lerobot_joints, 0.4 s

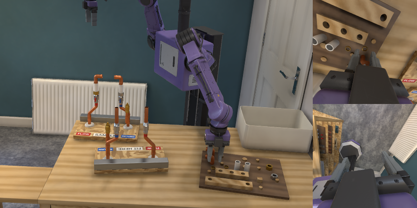R joints 163 -16 -48 88 60 -112 -7, 421 -409 423, 0 0 -100, 0 -100 0, 94. L joints 134 23 -63 104 61 -53 -21, 252 636 65, 0 0 -100, 89 -45 0, 32. Torso joints 691. Base. Camera 1100 1671 878, -44 -80 -41, -89 46 4
{"right_j1.pos": 162.8, "right_j2.pos": -16.4, "right_j3.pos": -47.5, "right_j4.pos": 87.7, "right_j5.pos": 60.4, "right_j6.pos": -112.3, "right_j7.pos": -7.4, "right_grip.pos": 100, "left_j1.pos": 133.9, "left_j2.pos": 23.2, "left_j3.pos": -62.9, "left_j4.pos": 103.6, "left_j5.pos": 60.8, "left_j6.pos": -52.8, "left_j7.pos": -20.8, "left_grip.pos": 35, "t1.pos": 691.5, "forward.pos": 0.0, "left.pos": 0.0, "turn_left.pos": 0.0}

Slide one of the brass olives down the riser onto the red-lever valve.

{"right_j1.pos": 162.8, "right_j2.pos": -16.3, "right_j3.pos": -47.5, "right_j4.pos": 87.5, "right_j5.pos": 60.4, "right_j6.pos": -112.5, "right_j7.pos": -7.3, "right_grip.pos": 100, "left_j1.pos": 130.6, "left_j2.pos": 26.5, "left_j3.pos": -59.6, "left_j4.pos": 102.4, "left_j5.pos": 62.3, "left_j6.pos": -48.9, "left_j7.pos": -23.3, "left_grip.pos": 35, "t1.pos": 690.6, "forward.pos": 0.0, "left.pos": -0.1, "turn_left.pos": 0.0}
